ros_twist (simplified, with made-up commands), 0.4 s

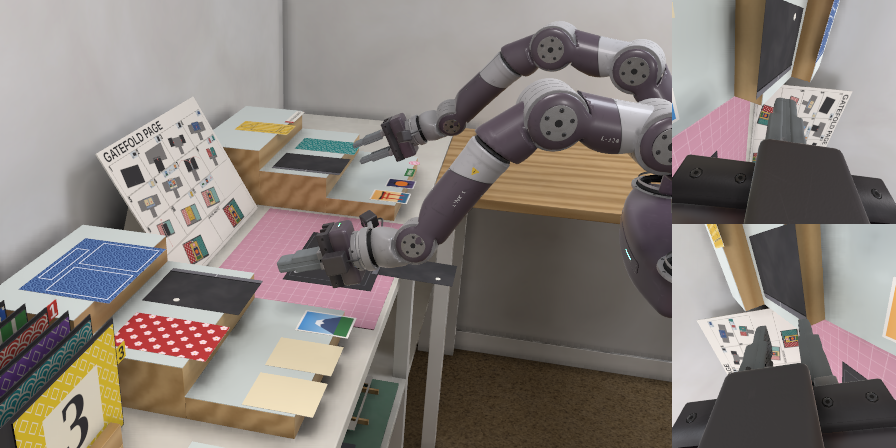R 710 -297 144, 89 -1 -45, -45 1 -89, 30. L 712 289 141, 95 0 -31, 31 0 95, 0. Base. Camera 379 1340 713, 21 -89 -41, -97 -24 2

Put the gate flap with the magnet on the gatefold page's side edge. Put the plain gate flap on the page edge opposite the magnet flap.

right_twist: {linear: {x: 0.016, y: -0.033, z: -0.036}, angular: {x: 0.01, y: -0.33, z: 0.00}}
right_gripper: {position: 0.033}
left_twist: {linear: {x: 0.034, y: 0.054, z: -0.051}, angular: {x: 0.00, y: -0.32, z: -0.02}}
left_gripper: {position: 0.033}
cmd_vel: {linear: {x: 0.000, y: 0.000}, angular: {z: 0.000}}
